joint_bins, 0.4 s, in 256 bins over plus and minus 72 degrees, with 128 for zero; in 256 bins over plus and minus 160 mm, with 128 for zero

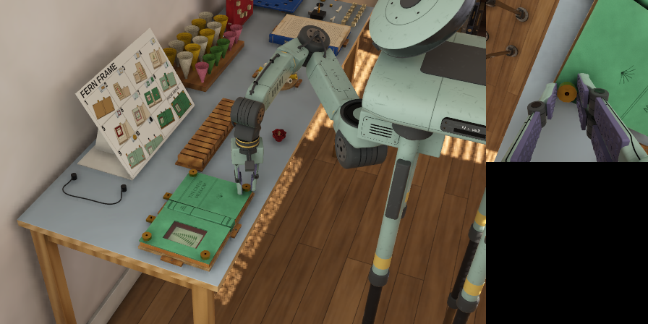R joints 54 108 -77 140 111 -85 150, 507 102 50, 0 0 -100, 89 45 0, 26. Torso joints 601. Base. Camera 32 1347 1220, 28 -72 -63, -93 -38 1

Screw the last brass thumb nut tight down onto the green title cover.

125 114 132 128 123 115 41 79 128 128 128 128
